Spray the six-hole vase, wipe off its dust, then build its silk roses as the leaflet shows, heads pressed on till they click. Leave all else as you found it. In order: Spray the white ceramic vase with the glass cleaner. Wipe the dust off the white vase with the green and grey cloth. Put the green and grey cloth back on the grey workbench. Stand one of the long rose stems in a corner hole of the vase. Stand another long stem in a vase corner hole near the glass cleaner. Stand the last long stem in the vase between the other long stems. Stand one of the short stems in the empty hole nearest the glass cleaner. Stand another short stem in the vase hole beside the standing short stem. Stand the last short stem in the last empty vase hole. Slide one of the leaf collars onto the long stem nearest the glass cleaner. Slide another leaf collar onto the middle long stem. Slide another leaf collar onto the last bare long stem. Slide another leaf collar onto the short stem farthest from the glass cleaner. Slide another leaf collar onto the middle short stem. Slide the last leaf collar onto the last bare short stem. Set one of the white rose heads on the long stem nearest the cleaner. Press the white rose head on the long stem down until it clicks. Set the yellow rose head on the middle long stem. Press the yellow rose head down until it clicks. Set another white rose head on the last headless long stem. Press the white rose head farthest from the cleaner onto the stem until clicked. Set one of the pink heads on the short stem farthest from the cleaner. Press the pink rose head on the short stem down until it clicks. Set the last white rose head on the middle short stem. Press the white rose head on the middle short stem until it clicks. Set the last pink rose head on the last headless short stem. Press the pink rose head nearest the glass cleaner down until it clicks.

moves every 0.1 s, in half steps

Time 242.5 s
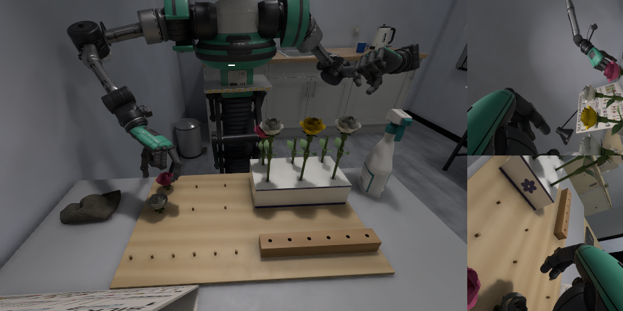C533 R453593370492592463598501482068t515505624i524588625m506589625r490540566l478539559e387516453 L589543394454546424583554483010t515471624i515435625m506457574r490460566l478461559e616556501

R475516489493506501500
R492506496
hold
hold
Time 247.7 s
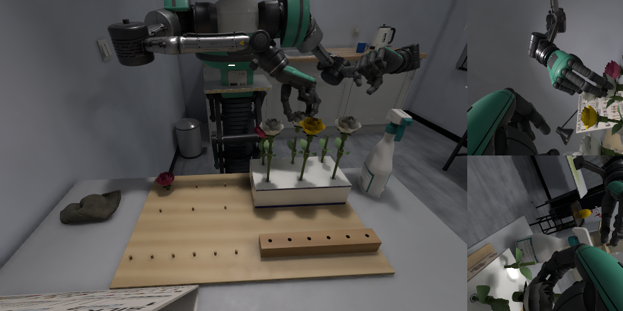C533 R551563396511591460597500526042t514518624i524575626m506575625r490543556l478542551e439515411 L589543394454546424583554483010t515471624i515435625m506457574r490460566l478461559e617556501

R500502500500500500500
hold
hold
R492502494498500494500e484500503
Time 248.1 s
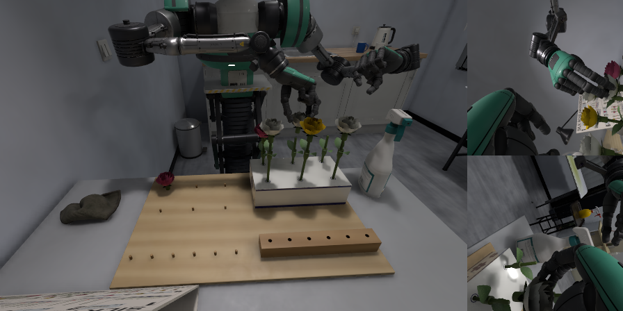C533 R551563396511591460597500526042t514518624i524575626m506575625r490543556l478542551e439516411 L589543394454546424583554483010t515471624i515435625m506457574r490460566l478461559e617556501

R484504490495500488500
hold
R495500497499500496500
hold
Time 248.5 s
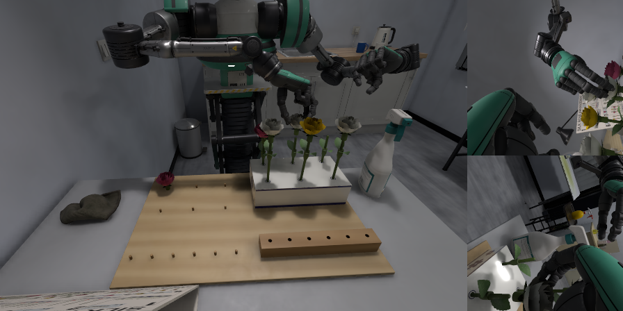C533 R549564394517589458596494526042t514518624i524575626m506575625r490543556l478542551e435517412 L589543394454546424583554483010t515471624i515435625m506457574r490460566l478461559e617556501

Rt504532491m500485496
R501500502
R500504503
R498508501
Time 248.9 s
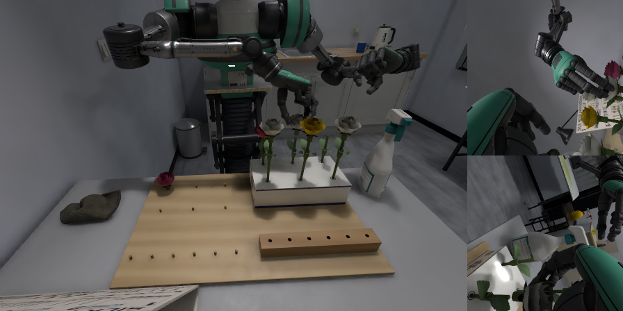C533 R549564394517589458596494526042t515518624i524575626m506575625r490543556l478542551e435517412 L589543394454546424583554483010t515471624i515435625m506457574r490460566l478461559e617556501

R500512500
R500514500
R501514502
R500512500
